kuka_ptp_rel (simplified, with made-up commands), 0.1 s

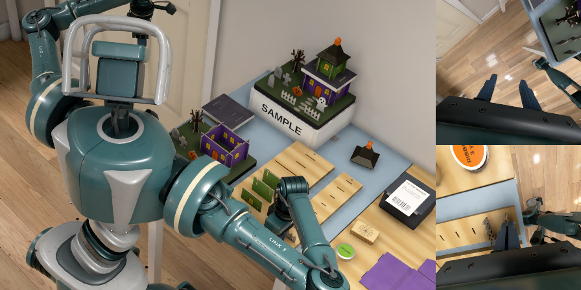R joints 108 98 -122 142 -102 84 -37, 251 -341 25, 0 0 -100, -99 15 0, 2. L joints 96 57 -77 94 95 -108 -16, 470 314 198, 0 -1 -100, -82 -57 1, 48. Torso joints 328. Base. Camera -681 -666 1320, 61 36 -71, 58 -81 9

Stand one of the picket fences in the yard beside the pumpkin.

R: PTP_REL {A1 0.72, A2 -0.04, A3 1.52, A4 0.27, A5 1.72, A6 1.46, A7 0.12}
R: GRIP(0.0)
